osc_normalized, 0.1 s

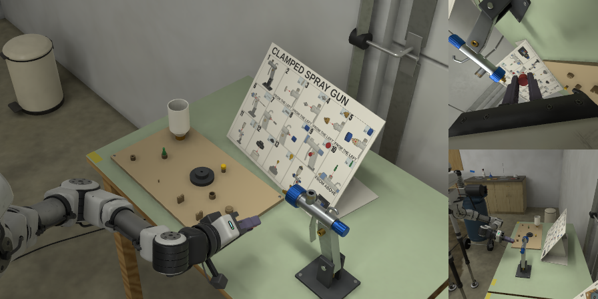R 665 -297 127, 91 -23 -35, -17 56 -81, 18. Base. Camera -36 -702 1030, 63 42 -65, 55 -83 -1

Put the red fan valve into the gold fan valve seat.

[-0.018, -0.139, 0.022, -0.106, -0.105, -0.002, 1.00, 0.000, 0.000, 0.000]
